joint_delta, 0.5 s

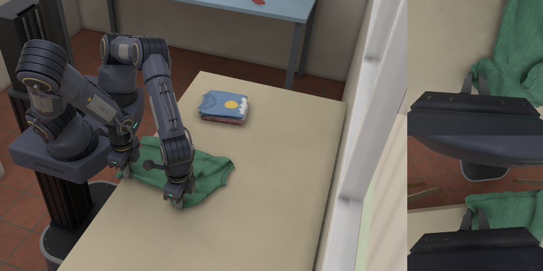R joints 13 26 25 144 -62 30 69, 265 -160 14, 0 7 -100, 1 100 7, 14. L joints -46 79 -2 49 -16 69 53, 466 -216 14, 0 7 -100, 1 100 7, 13. Torso joints 490. Base. Camera 802 -975 996, -25 71 -65, 94 35 2

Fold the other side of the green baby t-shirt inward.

R486508499498495500518493 L504491499519499490498494 B500500500
